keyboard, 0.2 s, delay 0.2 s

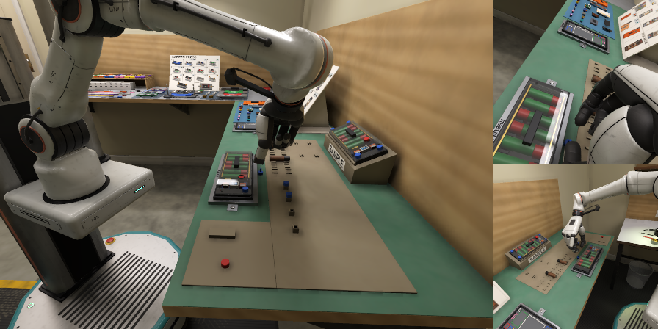R 37 265 548, -21 98 3, 17 0 99, 13, tips 24 43 155, 25 92 157, 9 62 105, -14 57 94, -31 55 85. Base. Camera 1143, 0 46 89, 100 -1 0

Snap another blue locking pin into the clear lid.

> f22 w1 q1
